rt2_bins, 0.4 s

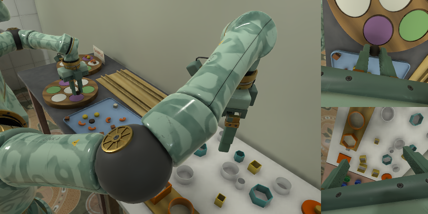R 497 -470 295, -1 0 -100, 77 64 0, 110. L 441 208 75, 0 0 -100, 100 4 0, 20. Base. Camera 117 -653 634, 56 57 -59, 74 -67 5

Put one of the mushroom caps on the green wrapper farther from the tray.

0 128 128 128 128 128 128 0 98 207 127 127 127 130 209 128 128 128
